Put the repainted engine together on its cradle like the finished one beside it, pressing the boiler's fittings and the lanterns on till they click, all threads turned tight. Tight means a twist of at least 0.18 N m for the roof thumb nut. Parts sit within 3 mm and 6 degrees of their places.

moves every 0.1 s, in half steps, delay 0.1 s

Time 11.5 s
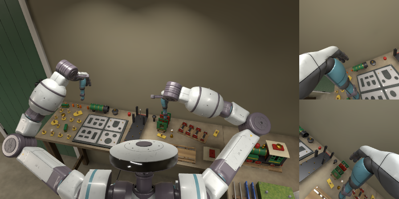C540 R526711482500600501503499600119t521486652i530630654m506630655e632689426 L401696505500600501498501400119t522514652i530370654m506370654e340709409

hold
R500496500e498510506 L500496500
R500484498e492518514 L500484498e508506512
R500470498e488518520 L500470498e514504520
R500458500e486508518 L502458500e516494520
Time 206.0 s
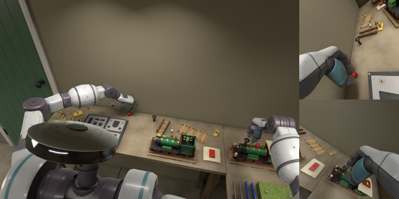C540 R640712428501600500520499598013t522541653i534575655m509574654e612661291 L462765533501599513405505470029t521466653i534417655m509417654e348692454

L500534500
L500528500
L500520500
L500514500
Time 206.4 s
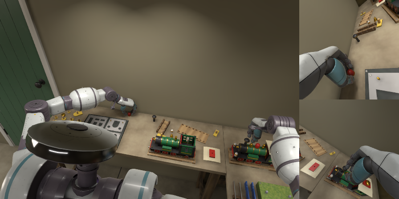C540 R640712428501600500520499598013t522541653i534575655m509574654e612661291 L462771533501599513405505470029t521466653i534417655m509417654e348696454

Le500498500
hold
hold
Lt500498500i500502500m500502500
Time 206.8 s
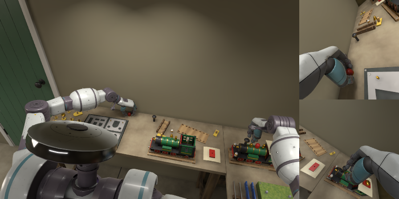C540 R640712428501600500520499598013t522541653i534575655m509574654e612661291 L462772533501599513405505470029t521466653i534417655m509417654e348696454

Lt500495500i500506500m500505500
hold
Lt500496500i500506500m500505500
Lt500496500i500506500m500505500
Lt500501500i500503500m500505500
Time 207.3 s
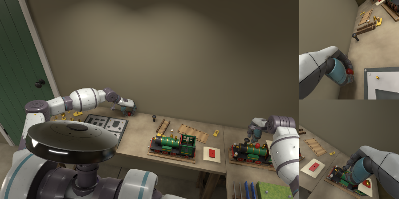C540 R640712428501600500520499598013t522541653i534575655m509574654e612661291 L462771533501599513405505470018t521462653i534424655m509423654e348696454

Li499500499m500502500
Lt501493499i499504499m499502499
Lt501486497i499506498m499503498
hold
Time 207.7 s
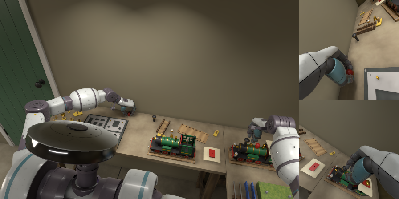C540 R640712428501600500520499598013t522541653i534575655m509574654e612661291 L462771533501599513405505470016t521462653i534425655m509425655e348696454

Lt501487497i499508498m500505498
hold
Lm500506498
Lt502487496
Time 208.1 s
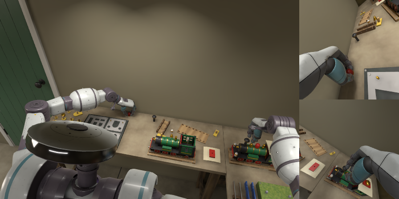C540 R640712428501600500520499598013t522541653i534575655m509574654e612661291 L462771533501599513405505470015t521460653i534426655m509425654e348696454

Li498508497
L500498500t502486496
L502480499500498500500
L501454497
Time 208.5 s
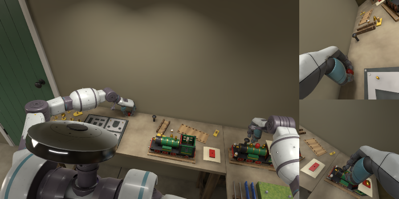C540 R640712428501600500520499598013t522541653i534575655m509574654e612661291 L462771533501599513405505470014t521460653i534426655m509426654e348695454

L502420495500492500500t502485496i499509498e487454500
L505398490500486500500i499509497e485438499
L512382481500482500500t502484495i498510497m500507497e484430497
L521380466497480499500e489430498
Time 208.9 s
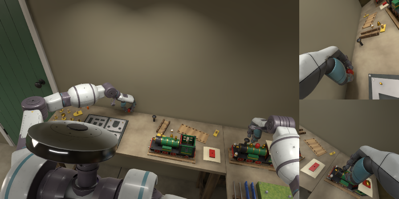C540 R640712428501600500520499598013t522541653i534575655m509574654e612661291 L463754532500599514407505463014t521460653i534426655m509426654e345684454

L533392445498478501500t502483495
L541408427498476501500
L552434410500476500500
L560458398498474501500
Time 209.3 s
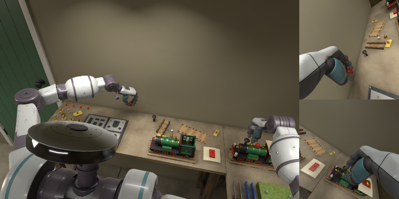C540 R640712428501600500520499598013t522541653i534575655m509574654e612662291 L470733519498599513414505449014t521460653i534426655m509426654e345672453

L565480390498472501500e535472513
L569492388498472501500e549476518
L572500390500472500500e562484522
L577500392500472500500e578490526
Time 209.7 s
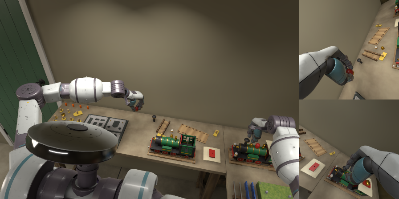C540 R640712428501600500520499598013t522541653i534575655m509574654e612662291 L483729497496599512426505433014t521460653i534426655m509426654e354668457

L581500397500472500500e598486527
L584500400498474501500e612486526
L590500404499474503500e624486524
L596502408501474502500e637488519
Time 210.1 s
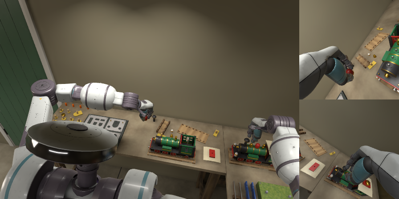C540 R640712428501600500520499598013t522541653i534575655m509574654e612662291 L499729476494599511440505420014t521460653i534426655m509426654e375665462

L603500416501476502500e647490511
L605504422501478502500e653498502
L603508427501480502500e647502494
L594516432501484502500e634504486
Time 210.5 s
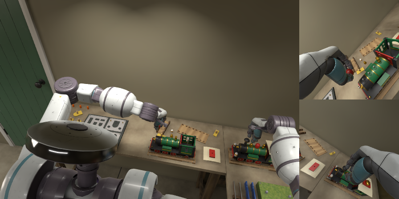C540 R640712428501600500520500598013t522541653i534575655m509574654e612662291 L520730459492599510455505411014t521460653i534426655m509426654e406665463

L570522452502488499500
L539532473
L515528490500496500500
L506512498
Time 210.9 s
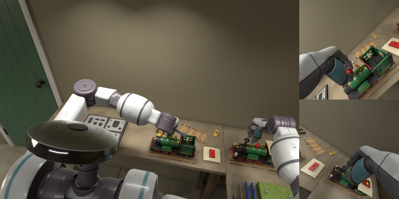C540 R640713427501600500520499598013t522541653i534575655m509574654e612661291 L533735450491599510461505408014t521460653i534426655m509426654e420668461

L502504499
hold
hold
hold
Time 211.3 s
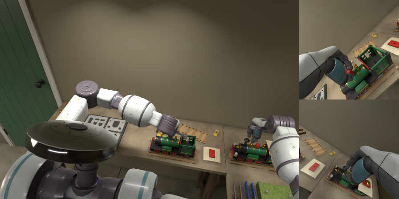C540 R640712428501600500520499598013t522541653i534575655m509574654e612661291 L533736450491599509462505408014t521460653i534426655m509426654e421668460

hold
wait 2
L500500500498500494500
L496502501495500487500
L494504502494500485500
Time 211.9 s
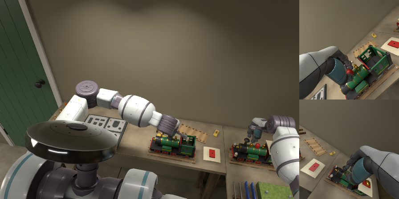C540 R640712428501600500520499598013t522541653i534575655m509574654e612661291 L533736450493599508462505408014t521460653i534426655m509426654e418670461

L496506500
L500508500
L502508499
L502508499
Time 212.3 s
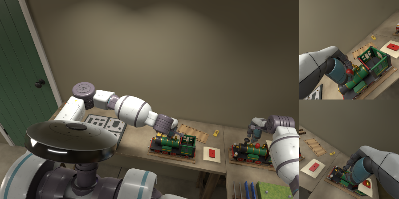C540 R640712428501600500520499598013t522541653i534575655m509574654e612661291 L533737450498600506462505407014t521460653i534426655m509426654e416672462

L500508500
L500508500
L500510500
L500508500
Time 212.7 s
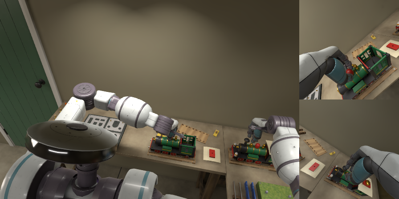C540 R640712428501600500520499598013t522541653i534575655m509574654e612661291 L533739450498600506462505407014t521460653i534426655m509426654e416673462

hold
hold
hold
hold
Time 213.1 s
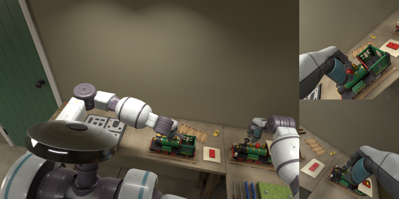C540 R640712428501600500520499598013t522541653i534575655m509574654e612661291 L533739450498600506462505407014t521460653i534426655m509426654e416673462

Lt502487496i499507497m499505498
Lt501496499i500503499m500502499
Lt500501500i500499500m500499500
hold
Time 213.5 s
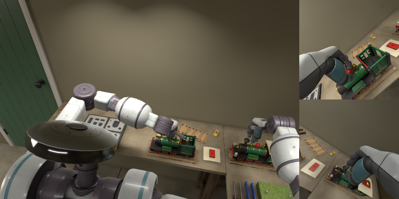C540 R640712428501600500520499598013t522541653i534575655m509574654e612661291 L533739450498600506462505407015t521461653i534425655m509425654e416673462

Li499499500m500499500
Lt500501500i500499500m500499500
Lt500503500i500497500m500497500
Lt500505500i500493500m500494500
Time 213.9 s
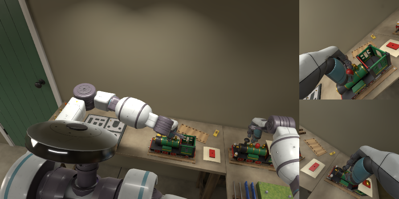C540 R640712428501600500520499598013t522541653i534575655m509574654e612661291 L533739450498600506462505407019t521462653i534423655m509424654e416673462

Li500495500
Lt500501500m500498500
R496500501t500498500i500502500m500503500 L500496500i500501500
R482502509t500497500i500503500 L500476500e500480500
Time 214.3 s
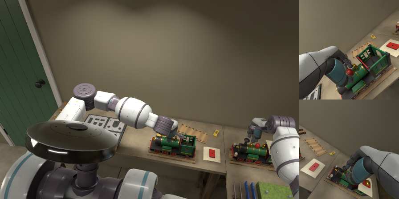C540 R640712428501600500520499598013t522541653i534575655m509574654e612661291 L533739450498600506462505407028t521466653i534418655m509419654e416673462

R461506521500502500500m500503500 L498452501e496466500
R434516535 L490418502500498500500e485450499
R411520548500504500500 L478396504e476444498
R396530554500504500500 L449394511497496499500e447446501
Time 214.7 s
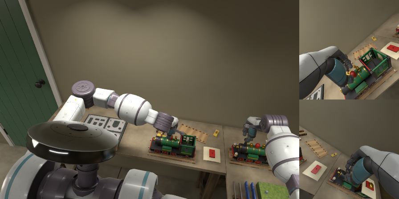C540 R631714433501600500521499598019t521538653i534577655m509578654e613665295 L532727451499600507463506407026t521466653i534419655m509419654e413664462

R390532559500504500500 L419408518497494499500e420454502
R388530561500504500500 L394428525497494499500e390464503
R386534560500506500500 L376458528496494501500e372480501
R388530561500506500500 L368480530496494500500e364498496
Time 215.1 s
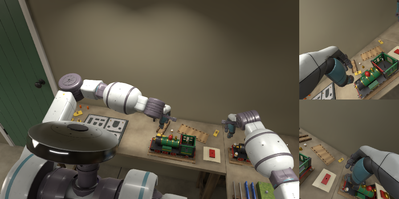C540 R609721445501600500524499597019t521538653i534578655m509578654e616679308 L515710454499600505466505406026t521466653i534419655m509419654e393657462

R388532559500506500500 L366494529497494499500e361506488
R388534561500506500500 L366502529498492501500e359514483
R388532561500506500500 L366500529496492501500e362514473
R390532559500506500500 L365502527496492501500e358514464
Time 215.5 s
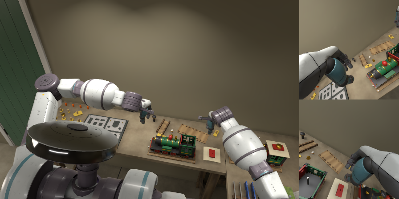C540 R586727457501600501529499596019t521538653i534578655m509578654e616698327 L487709460500600504471504404026t521466653i534419655m509419654e364659459

R388534559499506498500 L366502529496494501500e358512453
R390534559499506498500 L366500529498494501500e361514443
R390538559500506500500 L368504529497494499500e364520434
R395552555500506500500 L371510525496494500500e368528428
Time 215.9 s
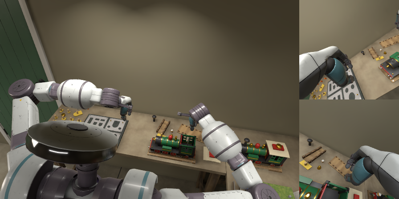C540 R563734469501600501533499594019t521538653i534578655m509578654e609714350 L460709465500600502475502403026t521466653i534419655m509419654e335663447

R401558554 L379510526498494501500e384524426
R416580544499504498500 L407520520498496501500e417522439
R438588534 L440524512
R465582520500504500500 L474518505
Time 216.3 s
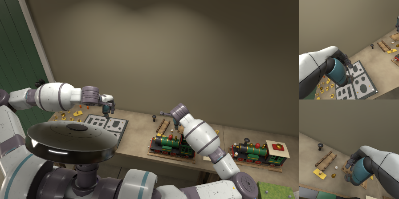C540 R544748480501600501537499593019t521538653i534578655m509578654e599726365 L438712470501600501478501402026t521466653i534419655m509419654e316667434

R484564508
R496536501 L502498499
R500518500
R500504500
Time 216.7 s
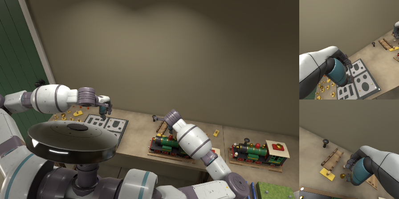C540 R541759482501600500538499593019t521538653i534578655m509578654e597731365 L436713470500600501478501402026t521466653i534419655m509419654e315668434

hold
hold
hold
hold
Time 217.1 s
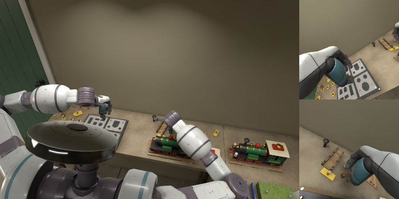C540 R541760482501600501538499593019t521538653i534578655m509578654e597731365 L436713470500600501478501402026t521466653i534419655m509419654e315668434

R500512500
R498526501e500502496
R498538501
R500538500
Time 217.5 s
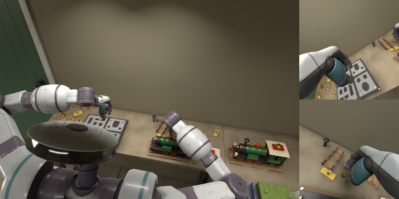C540 R541763482501600501538499593019t521538653i534578655m509578654e597731364 L436713470500600501478501402026t521466653i534419655m509419654e315668434

R499536498
R502528499
R502520499 L500500500
R500514500
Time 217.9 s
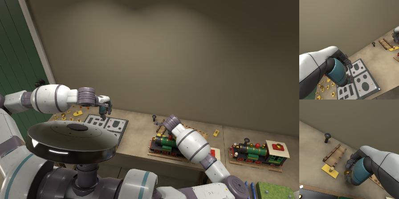C540 R541769482501600501538499593019t521538653i534578655m509578654e596734363 L436713470500600501478501402026t521466653i534419655m509419654e315668434

hold
hold
Rt500501500i500498500m500498500
Rt500504500i500495500m500495500
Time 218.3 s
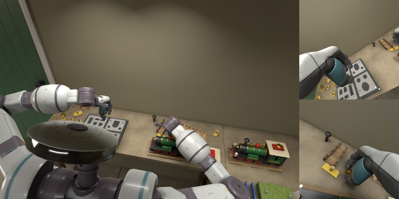C540 R541771482501600501538499593018t521539653i534577655m509578654e596734363 L436713470500600501478501402026t521466653i534419655m509419654e315668434

Ri500495500m500495500
Rt500504500i500494500m500495500
Rt500503500i500494500m500495500
Rt500503501i500494500m500495500
